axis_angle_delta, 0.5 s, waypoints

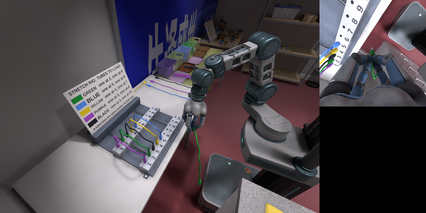R 443 186 942, -3 19 -98, -97 23 7, 5, tips 0 -10 157, 10 0 158, 0 13 160, -14 0 159. Base. Camera 384 711 1515, 31 -69 -66, -91 -42 1

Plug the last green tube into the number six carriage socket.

position: 12.5 2.7 -0.5; rotation: 0.67 0.47 -0.57 23.0; gripper: 0.0; thumb: 0.0 0.5 -0.2; index: -0.9 0.0 -0.5; middle: 0.0 -1.2 -0.6; ring: 1.2 0.0 -0.6
base: 0.0 0.0 0.0
